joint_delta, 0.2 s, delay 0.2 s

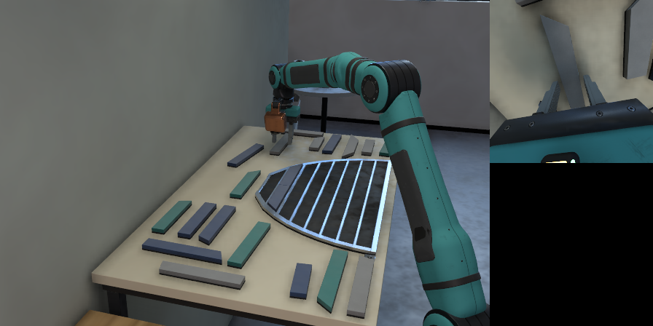R joints 40 29 74 0 76 -136, 733 -564 824, 0 0 -100, -99 -11 0, 46. Camera 70 1096 1449, 41 -84 -37, -90 -44 -1

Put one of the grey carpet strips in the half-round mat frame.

R500500503500497500500
